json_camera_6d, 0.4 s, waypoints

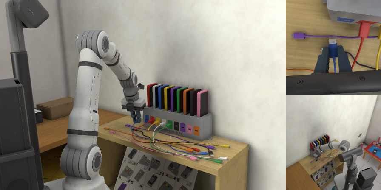R -30 125 1492, 17 87 45, 88 8 -47, 15. Camera 532, -4 -97 -24
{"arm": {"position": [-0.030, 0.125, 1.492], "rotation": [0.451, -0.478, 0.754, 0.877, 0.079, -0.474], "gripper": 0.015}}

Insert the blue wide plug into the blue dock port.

{"arm": {"position": [-0.007, 0.123, 1.496], "rotation": [0.611, -0.456, 0.647, 0.763, 0.125, -0.634], "gripper": 0.000}}
